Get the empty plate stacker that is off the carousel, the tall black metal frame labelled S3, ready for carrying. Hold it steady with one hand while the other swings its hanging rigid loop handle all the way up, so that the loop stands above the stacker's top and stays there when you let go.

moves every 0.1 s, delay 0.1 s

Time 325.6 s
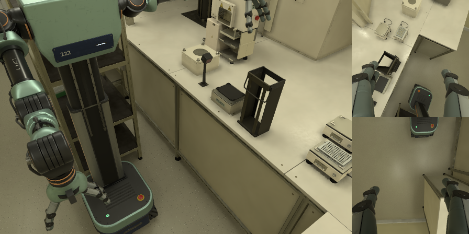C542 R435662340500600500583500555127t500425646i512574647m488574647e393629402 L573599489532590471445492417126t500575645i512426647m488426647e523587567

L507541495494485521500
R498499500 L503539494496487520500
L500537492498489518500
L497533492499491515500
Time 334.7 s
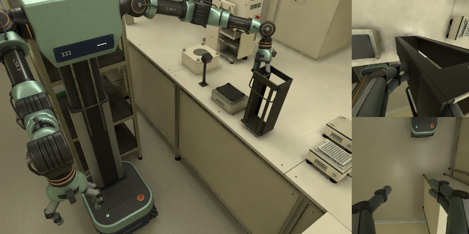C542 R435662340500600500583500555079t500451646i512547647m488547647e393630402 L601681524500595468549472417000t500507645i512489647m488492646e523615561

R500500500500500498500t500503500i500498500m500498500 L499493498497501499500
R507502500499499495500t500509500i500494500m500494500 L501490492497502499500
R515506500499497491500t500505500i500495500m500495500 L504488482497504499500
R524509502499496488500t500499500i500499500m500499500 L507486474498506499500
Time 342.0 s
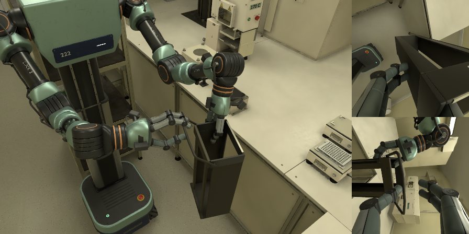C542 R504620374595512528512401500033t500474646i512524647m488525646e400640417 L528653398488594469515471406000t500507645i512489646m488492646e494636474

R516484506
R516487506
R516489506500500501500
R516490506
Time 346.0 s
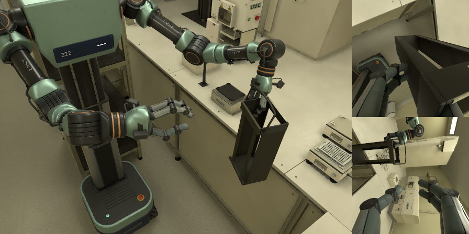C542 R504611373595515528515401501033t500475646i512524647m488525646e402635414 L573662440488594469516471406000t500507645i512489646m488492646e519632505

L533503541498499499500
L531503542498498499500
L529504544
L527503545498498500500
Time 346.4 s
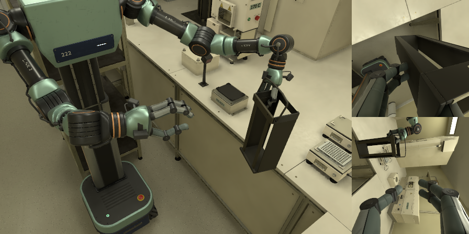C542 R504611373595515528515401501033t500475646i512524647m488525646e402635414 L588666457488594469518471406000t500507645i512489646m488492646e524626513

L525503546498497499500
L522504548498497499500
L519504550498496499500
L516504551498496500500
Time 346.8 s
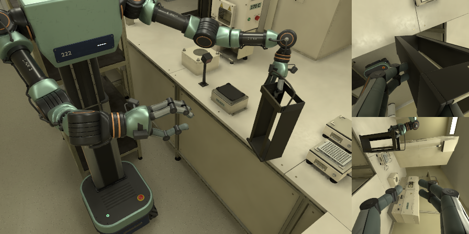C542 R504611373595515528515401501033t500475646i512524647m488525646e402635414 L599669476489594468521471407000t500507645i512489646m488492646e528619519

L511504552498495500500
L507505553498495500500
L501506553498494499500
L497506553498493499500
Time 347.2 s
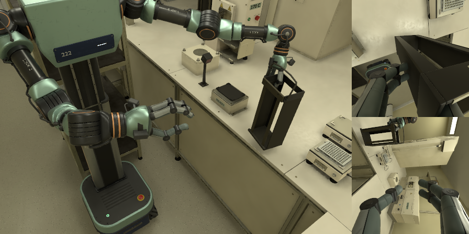C542 R504611373595515528515401501033t500475646i512524647m488525646e402635414 L605674497491594467528470409000t500507645i512489646m488492646e530614526

L492506551498493499500
L489505547498493499500
L486505540498494499500
L484505535497495499500m500514494
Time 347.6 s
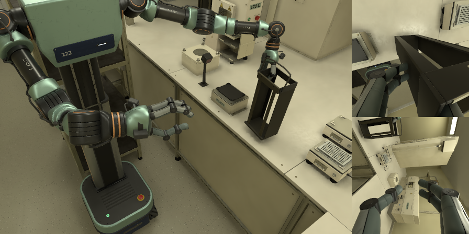C542 R504611373595515528515401501033t500475646i512524647m488525646e402635414 L604678517495594467537471412000t500507645i512489646m488492646e527619545

L484506529497495500500
L486506523497496500500
L488507517497497499500
L490506511498498499500
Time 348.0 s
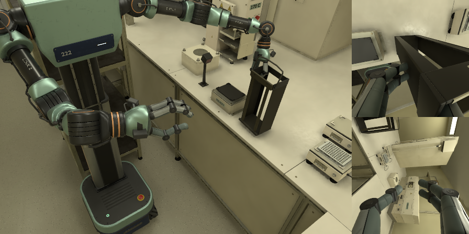C542 R504611373595515528515401501033t500475646i512524647m488525646e402635414 L599683528497594466542470414000t500507645i512489646m488491646e522615561

L492504507498498499500
L494502504
L496500502
hold
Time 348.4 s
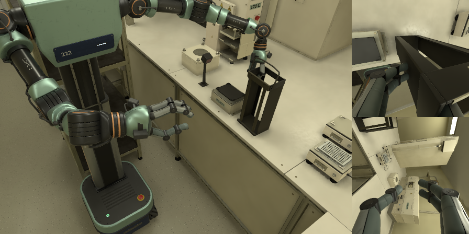C542 R504611373595515528515401501033t500475646i512524647m488525646e402635414 L597687531498594466544470415000t500507645i512489646m488491646e521612565

hold
hold
L497500500501500500500t500488494i500514494m500508497
Lt500499500i500501500m500501500
Lt500501500i500499500m500499500
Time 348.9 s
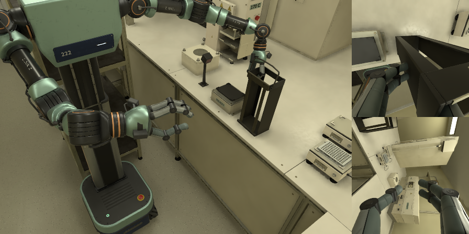C542 R504611373595515528515401501033t500475646i512524647m488525646e402635414 L597687531498594466544470415000t500507645i512489646m488491646e521614565

Lt500502500i500497500m500497500
L497498501t500503499i500497499m500496499
Lt500509500i500493500m500493500
Lt500511500i500492500m500492500
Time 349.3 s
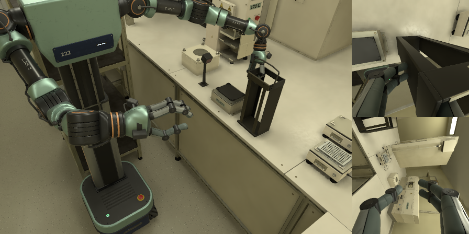C542 R503611373595515528515401501033t500475646i512524647m488525646e402635414 L597687531498594466544470415005t500510645i512486646m488489646e521614564

Li500495500
Li500499500
hold
L498496501t500504500i500498500m500496500
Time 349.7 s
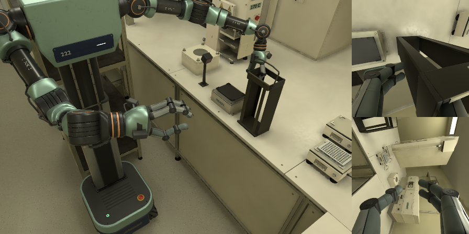C542 R504611373595515528515401501033t500475646i512524647m488525646e402635414 L597688531498594466544470415022t500520645i512480646m488481646e521614564

L500492501502500501500
L501486502504500502500t500506500i500495500m500494500
L501480502506500502500t500504500i500496500
L502470503507500502500t500505500i500494500m500494500
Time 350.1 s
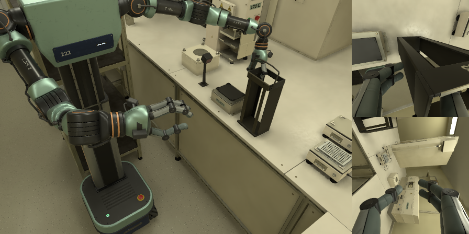C542 R504611373595515528515401501033t500475646i512524647m488525646e402635414 L598685531496595468544473415029t500524645i512478646m488477646e522615562

L502459502509500501500
L501452501509500501500t500505500i500494500m500495500
L499450500509500500500t500504500m500496500
L499450499507499498500t500506500i500494500m500494500
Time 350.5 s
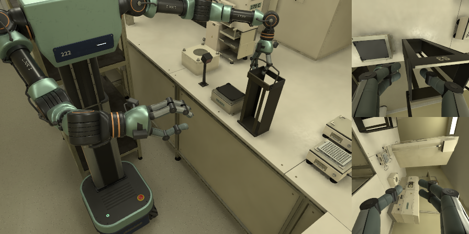C542 R504611373595515528515401501033t500475646i512524647m488525646e402635414 L600671532494598480545484412041t500529645i512472646m488471646e524611560

L499451499506500496500m500496500
L500450498504500494500t500506500i500494500m500494500
L502452496504500493500
L505454496504500492500t500506500i500494500m500494500
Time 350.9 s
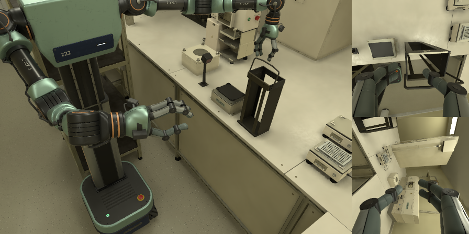C542 R504611373595515528515401501033t500475646i512524647m488525646e402635414 L601651531499599488545490411052t500535645i512466646m488466646e525603561

L509459493505500492500
L513464493505500491500t500504500i500496500m500496500
L516471491505500491500t500504500i500496500m500496500
L517477492505500492500t500505500i500495500m500495500
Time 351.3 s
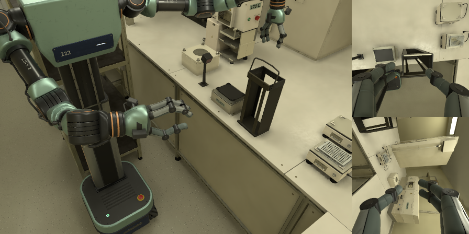C542 R503611373595515528515401501033t500475646i512524647m488525646e402635414 L606633529511599495544490411063t500541645i512461646m488461646e528604554

L514485493504500494500t500505500i500495500m500495500
L510491496503500495500
L504496499
L499498500
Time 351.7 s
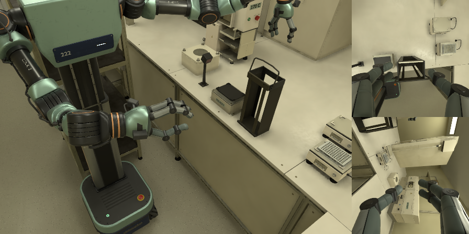C542 R504611373595515528515401501033t500475646i512524647m488525646e402635414 L613627526520598500543491410073t500546645i512456646m488456646e531604542

hold
hold
hold
hold
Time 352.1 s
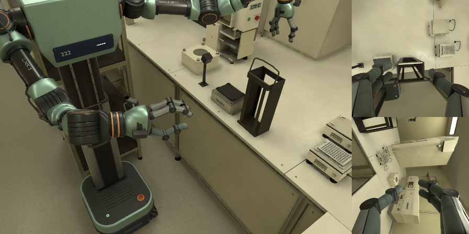C542 R504611373595515528515401501033t500475646i512524647m488525646e402635414 L614626526521598501543491410074t500546645i512455646m488455646e531604542

L497499499
L497500499
hold
L497499501
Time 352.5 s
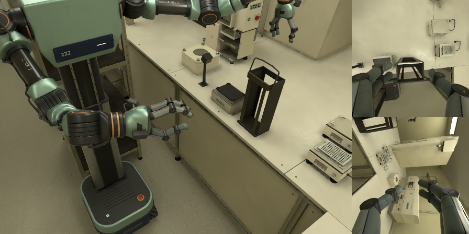C542 R504611373595515528515401501033t500475646i512524647m488525646e402635414 L614627526521598501543491410074t500546645i512455646m488455646e531604541

hold
hold
hold
hold
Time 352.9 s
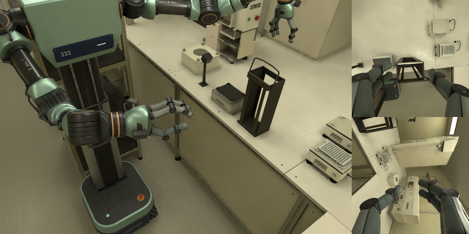C542 R504611373595515528515401501033t500475646i512524647m488525646e402635414 L614627526521598501543491410074t500546645i512455646m488455646e531604542

hold
hold
hold
hold
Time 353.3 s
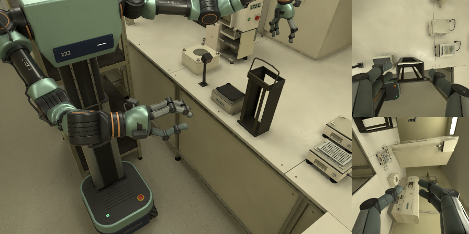C542 R504611373595515528515401501033t500475646i512524647m488525646e402635414 L614627526521598501543491410074t500546645i512455646m488455646e531604542

done
